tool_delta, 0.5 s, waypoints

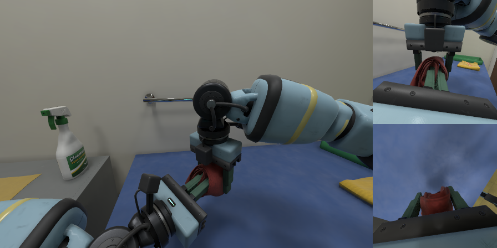R 72 240 281, 9 99 7, 67 -1 -75, 63. L 51 216 257, 73 -12 67, 68 17 -71, 4. Base. Head -8 18. Camera 374, 0 31 95, 100 0 0

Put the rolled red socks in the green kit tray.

R500500500500500500494 L500500500500500500496 B500500500
